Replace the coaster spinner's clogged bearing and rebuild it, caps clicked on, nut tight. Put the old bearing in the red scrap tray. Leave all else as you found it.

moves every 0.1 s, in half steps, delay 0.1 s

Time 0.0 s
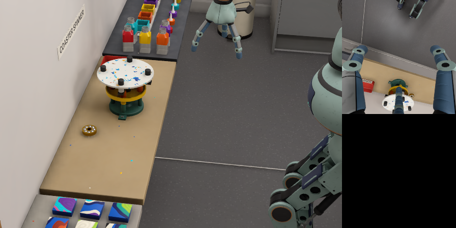C535 R543714648501600500472501404142t500418647i571541647m429541647e606592643

hold
B503502500
B511508500
B521516500
B530523500
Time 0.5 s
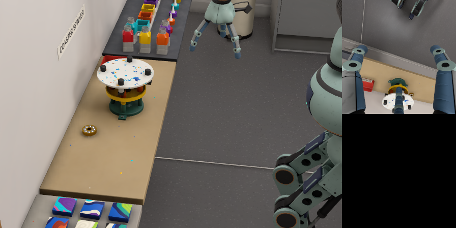C535 R540714647500600500472500404142t500418647i571541647m429541647e604592643

B537529500
B541532500
B542532500
B539530500
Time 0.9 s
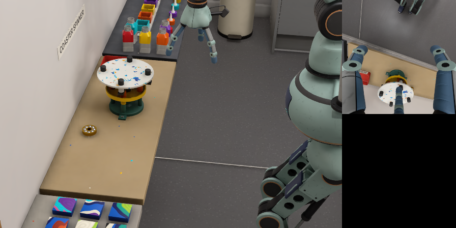C535 R520714639501600500472501404142t500418647i571541647m429541647e586592636

B535526500
B527520500
B518513500
B507506500
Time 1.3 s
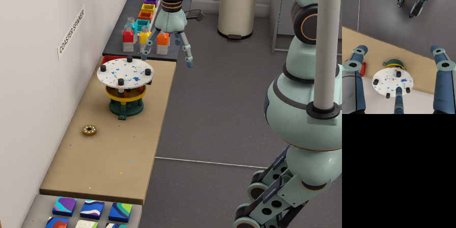C535 R504715633501600501472501404142t500418647i571541647m429541647e568592629

hold
hold
hold
hold
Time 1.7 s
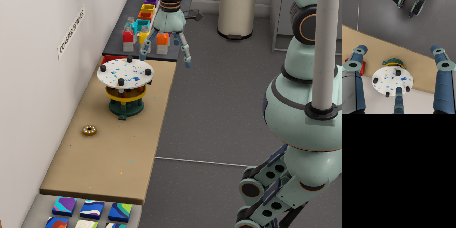C535 R504714633501600500472501404142t500418647i571541647m429541647e566592628

hold
hold
hold
Rt500498499i502501499m498501499
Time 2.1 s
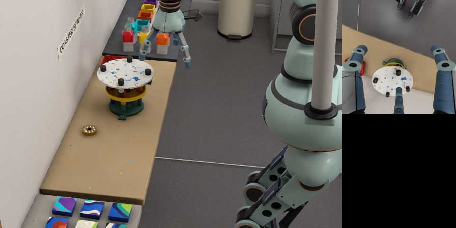C535 R503714633501600500472501404142t500418647i571541647m429541647e566592628

Rt500491495i508505495m492505495
Rt500482488i517510489m483510489
Rt500477484i521512485m479512485
Rt500482485i517510486m483510486
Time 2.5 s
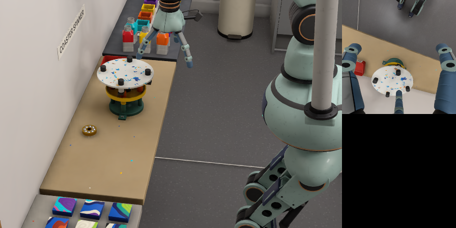C535 R503714633501600500472501404142t500405638i582548640m418548640e566592628

Rt500490491
hold
Rt500499499
hold
R489496500t500502501i497498502m503498502
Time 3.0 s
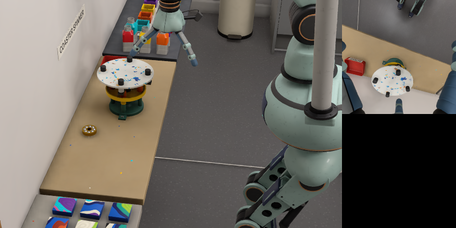C535 R503714633501600500472501404142t500391627i595555629m405555629e566592628

R466492499499502501500t500506504i492495507m508495507
R442488499499506501500t500503502i496498503m504498503
R422484498500508500500t500499500i502501498m498501498
R410484496500508500500t500498499
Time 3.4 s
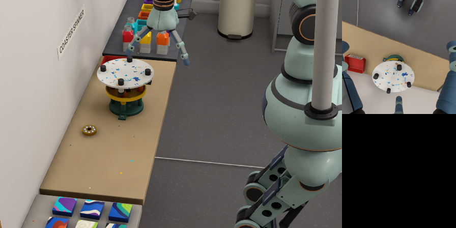C535 R497713632500600500470500405142t500395630i589552634m411552634e563593628

R407488496500508503500
R412496496500506503500
R427506497500506500500
R448518499
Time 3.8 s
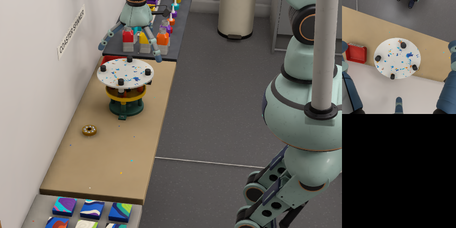C535 R477710631500600500465500406142t500393629i592553631m408553631e551600628

R473530500500502503500
R493528501
R500516500
hold
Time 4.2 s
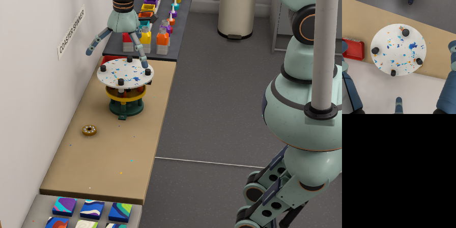C535 R470716631500600500463500407142t500393629i592553631m408553631e544606628

R500500500500500500500
hold
hold
hold
R503522503
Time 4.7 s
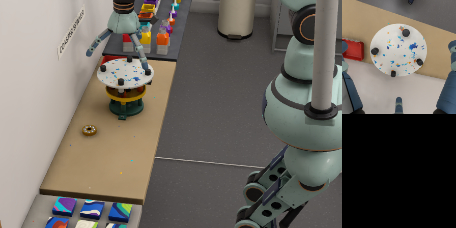C535 R470716631500600500463500407142t500393629i592553631m408553631e543606628

R504544504
R503560503
R501566501
R500556500
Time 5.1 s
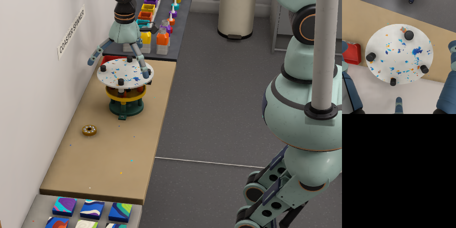C535 R470726632500600500463500407142t500393629i592553631m408553631e540609629

R500538500
R500518500
R500506500500502500500
hold
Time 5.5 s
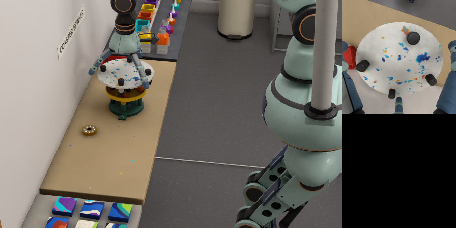C535 R471733632500600500463500407142t500393629i592553631m408553631e536612629

hold
hold
Rt500512509i489494508m511494508
hold
Rt500512510i490494508m510494508
